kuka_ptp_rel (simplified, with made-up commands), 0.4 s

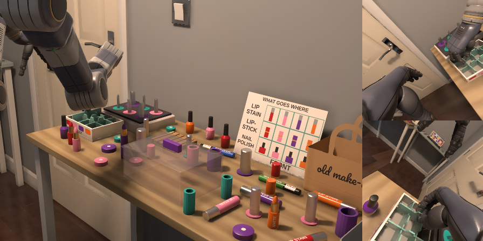R joints -31 45 -14 49 41 -66 -54, 467 215 76, 2 7 -100, 1 100 7, 0, tips 15 40 124, 24 53 125, 5 53 125, -10 43 56, -22 42 51. L joints 28 17 18 119 22 -107 -35, 382 379 192, 0 0 -100, -100 0 0, 96, tips 15 12 123, 21 -106 124, 4 -106 125, -13 -107 122, -28 -104 102. Torso joints 648. Base. Camera -341 -1016 539, 68 65 -33, 70 -72 2

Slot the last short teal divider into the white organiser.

R: PTP_REL {A1 -0.33, A2 -0.26, A3 0.17, A4 -2.42, A5 0.58, A6 2.10, A7 -1.74}
R: SET_thumb({thumb_x -0.9, thumb_y -7.8, thumb_z 3.1})
R: SET_index({index_x 0.9, index_y 3.5, index_z 1.6})
R: SET_middle({middle_x 0.3, middle_y 3.9, middle_z 2.1})
